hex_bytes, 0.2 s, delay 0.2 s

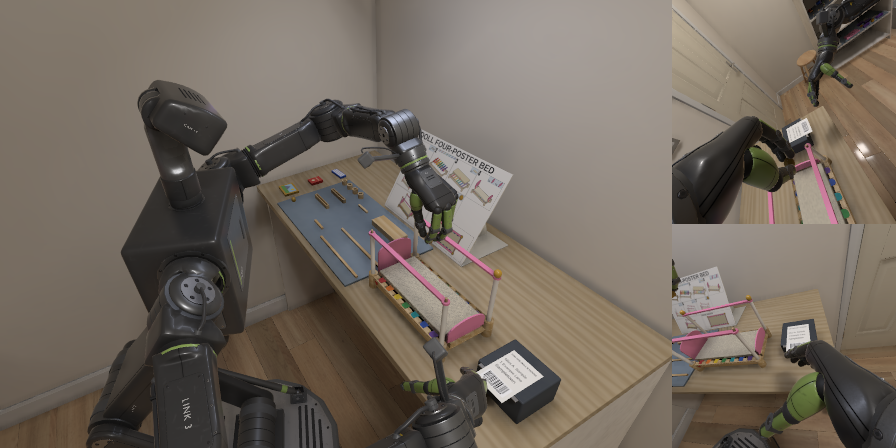R 134 659 446, -32 66 68, 94 18 28, 96, tips 15 -12 123, 21 106 124, 4 106 125, -13 107 122, -28 104 102. L 154 516 685, 2 100 -3, -59 3 81, 8, tips 15 -33 124, 24 -54 125, 6 -57 125, -10 -41 62, -21 -40 56. Base. Camera 839, -4 57 82, 100 7 0

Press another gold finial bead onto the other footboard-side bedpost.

80080080080080080000080080080080080080080080080080080080080080080080F6EB99F800800800F2E800800800800800800800800800800800800800800800800800800
